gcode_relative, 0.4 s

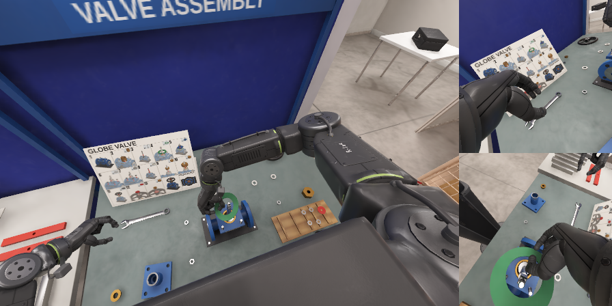R 318 -42 214, -38 -41 -83, 0 90 -44, 6, tips 15 25 91, 15 50 93, 5 37 56, -9 35 50, -18 34 45. L 364 305 202, 0 -40 -92, -93 34 -14, 26, tips 12 -19 104, 20 -58 105, 5 -59 105, -9 -34 55, -18 -33 50. Base. Head -18 53. Camera 123 -22 802, 57 -19 -80, -31 -95 0

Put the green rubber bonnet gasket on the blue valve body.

T1 G91 G1 X1.0 Y-0.5 Z-39.6 A0.0 B0.0 C0.0 S0.0
T1 M100 (thumb) 1.0 1.7 -0.7
T1 M100 (index) 0.8 -1.8 -1.6
T1 M100 (middle) 0.0 -0.1 -0.9
T1 M100 (ring) 0.1 0.0 -0.8
T1 M100 (little) -0.4 0.9 0.2
T2 G91 G1 X0.0 Y0.0 Z0.0 A0.0 B0.0 C0.0 S26.5
